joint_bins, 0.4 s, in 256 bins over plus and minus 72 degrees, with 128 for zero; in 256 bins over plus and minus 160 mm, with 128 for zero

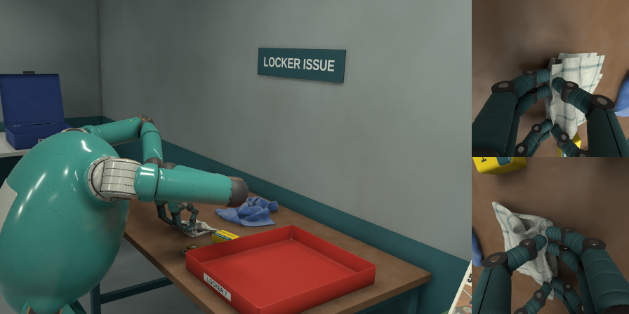R joints 95 39 -75 128 57 -95 -79, 397 -17 835, 35 4 -93, -93 -11 -36, 0, tips 0 -14 144, 12 2 145, -12 0 146. L joints 112 48 -95 136 -117 83 123, 385 76 836, 36 4 -93, 93 10 36, 0, tips 0 11 144, 12 -6 145, -12 -5 145. Torso joints 416. Base. Camera -361 -1403 1472, 55 80 -23, 83 -56 3

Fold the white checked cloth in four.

125 127 129 129 134 129 129 3 128 105 141 128 153 138 128 155 138 125 126 129 129 132 127 129 4 128 153 142 128 104 138 128 105 137 128 128 128 128
